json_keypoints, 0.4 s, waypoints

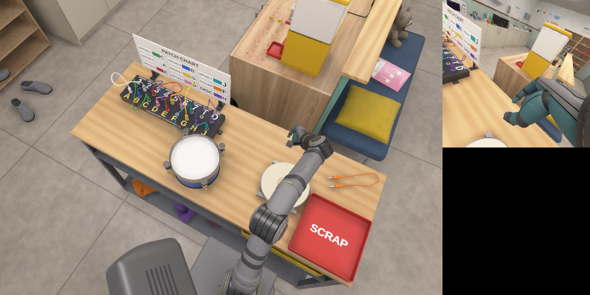R 612 80 237, -10 35 -93, 96 27 0, 13, tips 13 21 104, 13 57 105, 5 37 62. Base. Camera 6 40 1259, 39 22 -89, 48 -87 0
{"arm": {"points": [624.3, 37.4, 348.6, 596.5, 75.3, 237.0, 628.0, 84.3, 237.0], "thumb": [12.8, 21.4, 104.3], "index": [12.9, 56.9, 105.4], "middle": [5.4, 36.6, 62.3]}, "base": [0.0, 0.0, 0.000]}

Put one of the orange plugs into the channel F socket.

{"arm": {"points": [623.9, 37.0, 348.8, 596.0, 74.9, 237.2, 627.9, 83.9, 237.2], "thumb": [12.4, 21.8, 104.3], "index": [12.4, 56.8, 105.4], "middle": [5.4, 36.7, 62.5]}, "base": [1.4, -117.2, 0.001]}
